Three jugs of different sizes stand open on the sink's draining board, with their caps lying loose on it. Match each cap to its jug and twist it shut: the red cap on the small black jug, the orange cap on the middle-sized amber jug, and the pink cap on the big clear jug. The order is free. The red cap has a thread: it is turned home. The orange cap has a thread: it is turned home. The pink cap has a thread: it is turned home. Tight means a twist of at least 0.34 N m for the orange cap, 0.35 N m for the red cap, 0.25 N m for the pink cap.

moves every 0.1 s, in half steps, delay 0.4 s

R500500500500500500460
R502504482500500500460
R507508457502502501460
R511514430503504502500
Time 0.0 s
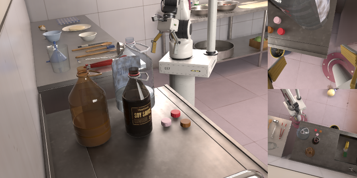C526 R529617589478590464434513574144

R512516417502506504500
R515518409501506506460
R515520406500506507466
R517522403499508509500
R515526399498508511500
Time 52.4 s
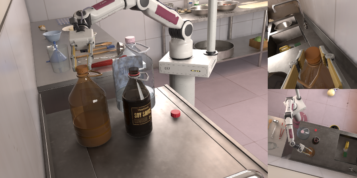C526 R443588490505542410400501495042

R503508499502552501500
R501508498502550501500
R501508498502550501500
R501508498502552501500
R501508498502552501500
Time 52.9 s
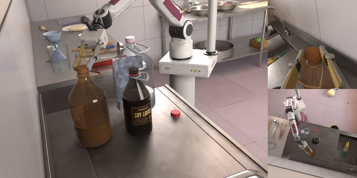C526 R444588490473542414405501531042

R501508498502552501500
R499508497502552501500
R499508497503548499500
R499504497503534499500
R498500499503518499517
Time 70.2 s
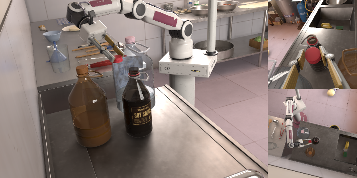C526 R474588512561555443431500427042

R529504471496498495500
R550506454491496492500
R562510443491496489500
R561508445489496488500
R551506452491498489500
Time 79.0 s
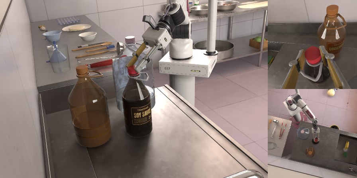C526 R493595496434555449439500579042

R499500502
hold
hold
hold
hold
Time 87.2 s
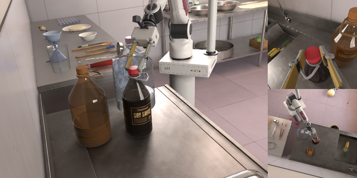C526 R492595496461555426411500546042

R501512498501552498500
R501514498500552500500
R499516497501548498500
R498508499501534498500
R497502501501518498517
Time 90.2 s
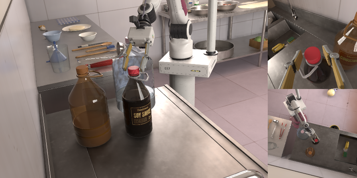C526 R492595496476555420404499529059

hold
hold
hold
R500502500500502500500
R500506500500516500500
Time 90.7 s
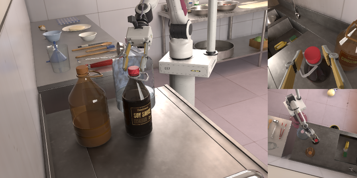C526 R492595496478556420403500526048

R501512498501532498500
R501518498503544499500
R501522498504546498500
R501526498504544498500
R501530498504540498500
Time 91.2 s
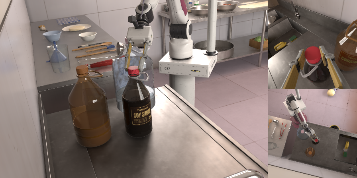C526 R492595496477555420404500528042

R500534500503538499500
R500538500501534498500
R500538500502532497500
R500538500503530495500
R498538499505528496500
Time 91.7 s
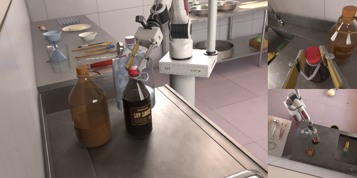C526 R492595496453555431417500556042

R498538499505526496500
R498538499505524496500
R498538499503524495500
R497538501504522493500
R497536501504520493500
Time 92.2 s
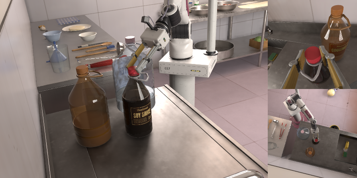C526 R493595496439554441431500572042

R497536501506520494500
R499536502506520494500
R498536503506518494500
R498536503504518493500
R498536503504518493500
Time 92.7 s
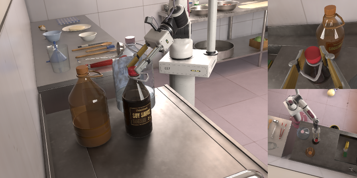C526 R493595495432553450441501581042

R498534503504518493500
R499534502504516493500
R499534502504516493500
hold
hold
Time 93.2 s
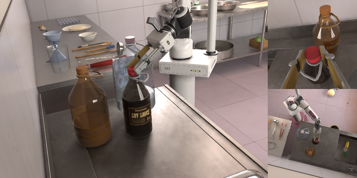C526 R493596495427553457450501587042

hold
hold
R498518503
R498504503503506495530
R498500503
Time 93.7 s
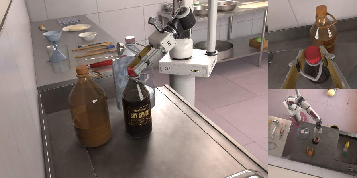C526 R493596495424553463456501590042

hold
R501500503
hold
R502500501501500498500
hold
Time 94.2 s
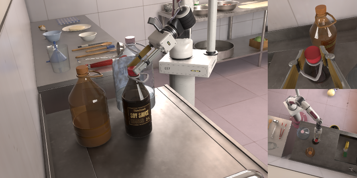C526 R493596495424554464457501590042

R500500500
hold
hold
R508474506499500502500
R517446511498500503500
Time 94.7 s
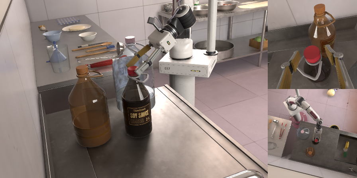C526 R493596495425556465458500591072

R528412519493498503500
R532400528492496502500
R530404552494494501500
R525418574501492503500
R516438583504492505500
R511456577505492503500
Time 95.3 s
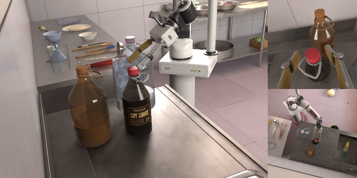C526 R495589497424554464458501591072

R504476551503496502500
R502488526
hold
hold
hold
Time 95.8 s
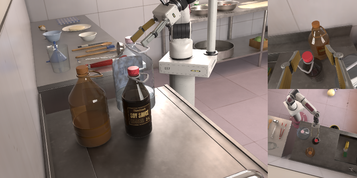C526 R500572510425552459453501588072

hold
hold
hold
hold
hold
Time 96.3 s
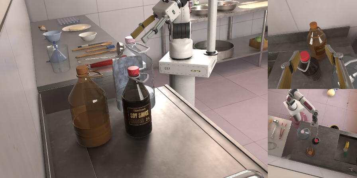C526 R500571514425552459452500588072

hold
hold
hold
hold
hold
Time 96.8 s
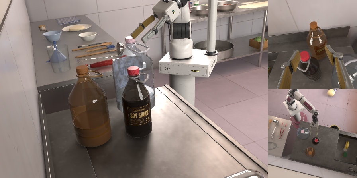C526 R500571514425552459452500588072

hold
hold
hold
hold
hold
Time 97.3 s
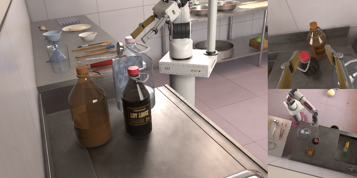C526 R500571514425552459452500588072

done
